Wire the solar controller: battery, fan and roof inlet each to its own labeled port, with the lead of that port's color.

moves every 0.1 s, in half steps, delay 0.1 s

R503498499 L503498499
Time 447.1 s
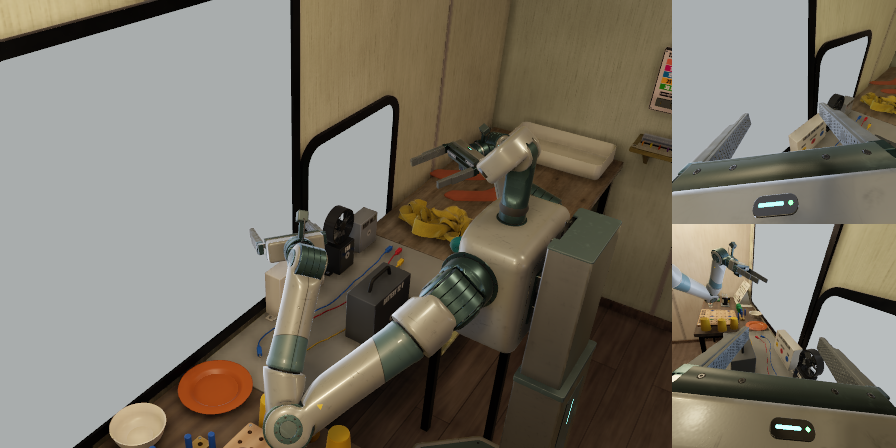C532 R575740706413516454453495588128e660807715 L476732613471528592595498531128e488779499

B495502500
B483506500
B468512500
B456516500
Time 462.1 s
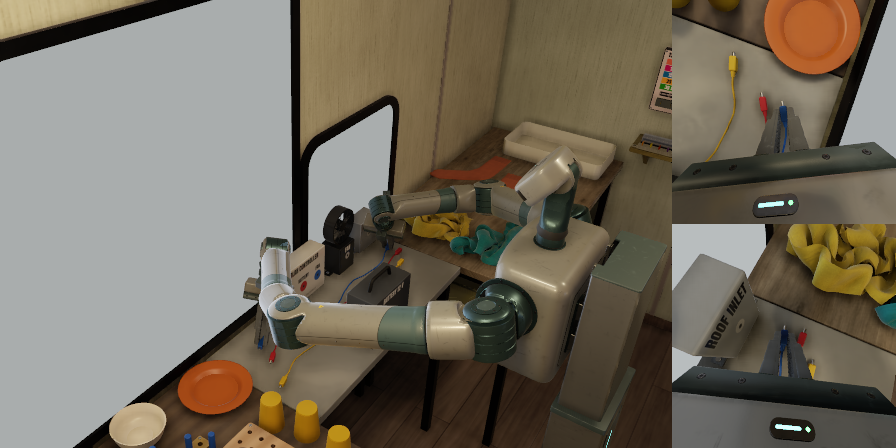C532 R556827740514584552596502471013e630765716 L462825613485595471402489516013e488753549

R480472472499470504500 L537456540499548497500
R478476467499470504500 L541462546498548499500
R476476466499470504500 L545466548498548499500
R475478464498468506500 L547468553500548500500
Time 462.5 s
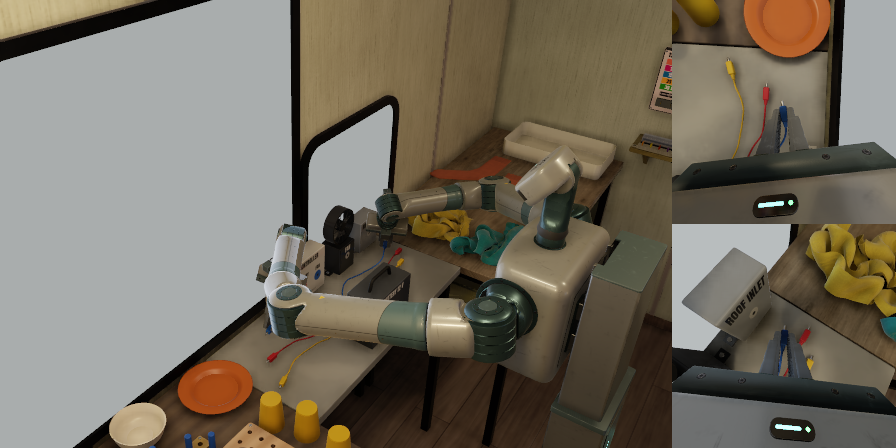C532 R553823735503584554599504488013e634762718 L468818621478594476411490544013e488747551

R475478464498468506500 L547470555500548500500
R477478464498468506500 L546474556501548498500
R476476466498470506500 L548478557501548498500
R475476470498470506500e511486506 L547482559500548500500
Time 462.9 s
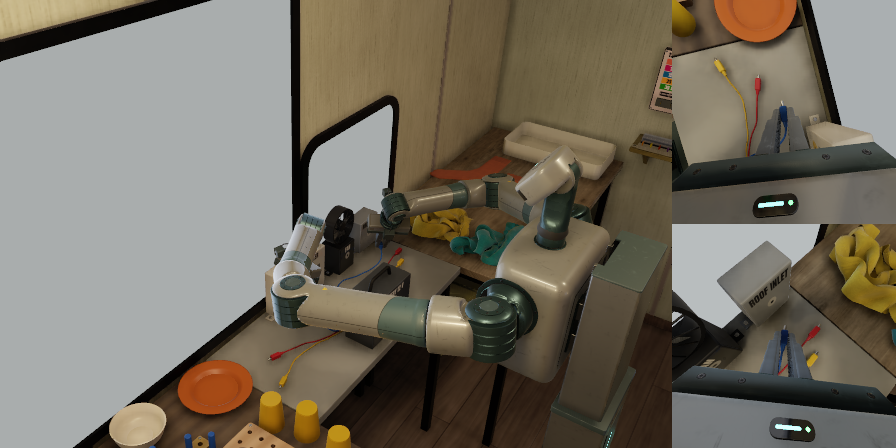C532 R548819729490585552599507508013e636761719 L476813631472594483427491568013e489744557

R476476471499470504500e510480508 L549486560500548500500
R478476473499468504500e513484507 L549490560500548500500
R480476472499468504500e515490505 L547492559500548500500
R478478471498468506500e515490505 L547494559500548500500
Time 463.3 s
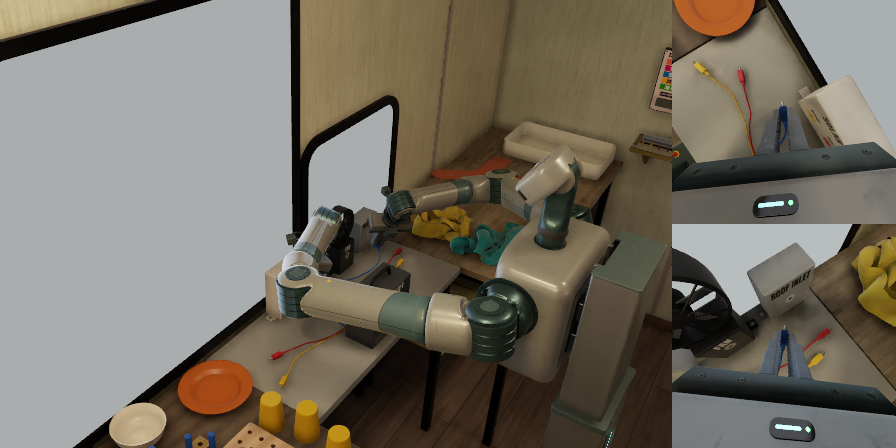C532 R544816724478585548596510526013e639758720 L484811642468594491450491586013e492742563

R479480469498470506500 L547496559500548500500
R480484467498470506500 L550498558501548498500
R480486466500470506500 L550500558501548498500
R482492462500468506500 L548502555501548498500e519494536
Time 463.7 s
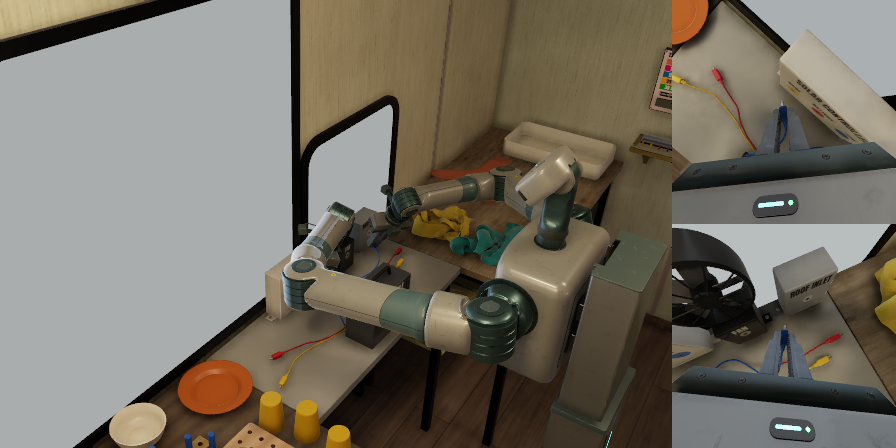C532 R541813719467584542589513543013e642756721 L492811653467595500477492597013e495742569

R482496460498468506500 L548504555500548500500
R483502458498468506500 L547506555500548500500
R480504459499468504500 L547508553500548500500
R480510459499468504500 L543510551501548498500
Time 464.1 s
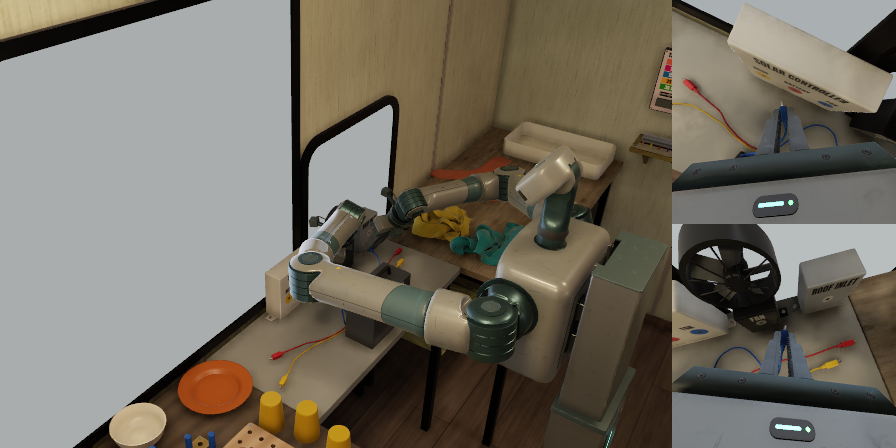C532 R538813713457583535579516559013e645756722 L500812663469595509506493600013e498741575

R479512463499470504500 L540512548501548498500
R479516469498470506500 L534514548501548498500
R476518477498470506500 L526516545502548501500
R477518488496470505500 L513520541502546501500
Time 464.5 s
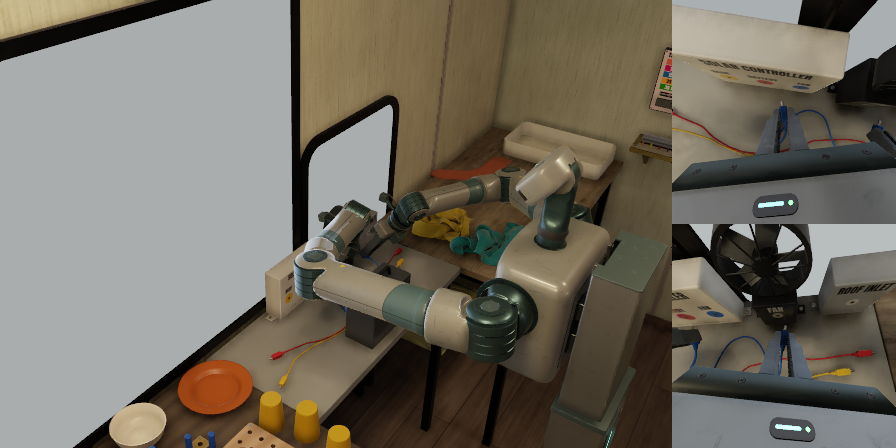C532 R534815707449583525566519572013e646757721 L507815672474595517535493594013e500742579

R479518495497474503500 L503522535502542501500
R485512499497482501500 L496516522500530500500
hold
hold
